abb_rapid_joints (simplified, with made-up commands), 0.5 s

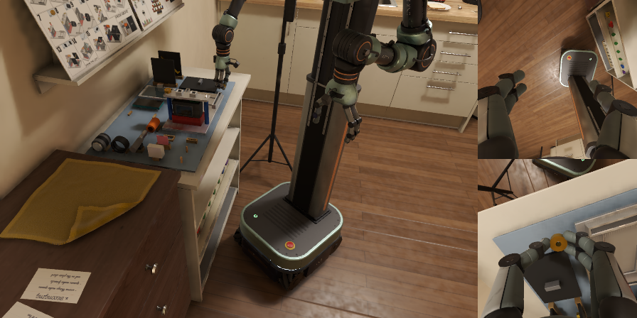R joints -55 44 97 38 -40 -14, 84 -452 54, 0 0 -100, 93 37 0, 18, tips 0 -18 145, 12 17 146, -12 17 146. L joints -28 8 139 7 -110 96, 251 251 254, 0 0 -100, 0 -100 0, 100, tips 0 60 146, 12 -58 147, -12 -58 147. Torso joints 932. Base. Camera 992 671 789, -52 -57 -63, -75 66 2
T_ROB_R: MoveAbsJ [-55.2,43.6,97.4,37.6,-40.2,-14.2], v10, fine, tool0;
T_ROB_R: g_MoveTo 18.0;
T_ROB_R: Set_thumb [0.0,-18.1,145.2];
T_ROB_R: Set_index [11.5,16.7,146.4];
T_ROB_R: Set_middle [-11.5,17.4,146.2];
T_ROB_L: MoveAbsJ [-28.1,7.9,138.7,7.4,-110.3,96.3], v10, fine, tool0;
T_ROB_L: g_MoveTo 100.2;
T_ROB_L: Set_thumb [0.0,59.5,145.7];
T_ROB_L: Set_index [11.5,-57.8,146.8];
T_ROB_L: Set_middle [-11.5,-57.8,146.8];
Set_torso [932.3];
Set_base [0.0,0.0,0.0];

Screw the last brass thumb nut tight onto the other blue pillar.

T_ROB_R: MoveAbsJ [-51.3,46.3,114.7,32.1,-58.6,-51.1], v300, fine, tool0;
T_ROB_R: g_MoveTo 3.6;
T_ROB_R: Set_thumb [0.0,-13.7,143.7];
T_ROB_R: Set_index [11.5,12.2,145.4];
T_ROB_R: Set_middle [-11.5,14.9,145.2];
T_ROB_L: MoveAbsJ [-28.2,8.0,138.7,7.5,-110.2,96.4], v10, fine, tool0;
T_ROB_L: g_MoveTo 100.4;
T_ROB_L: Set_thumb [0.0,58.7,145.3];
T_ROB_L: Set_index [11.5,-57.7,147.0];
T_ROB_L: Set_middle [-11.5,-57.7,147.0];
Set_base [0.0,-0.1,0.0];
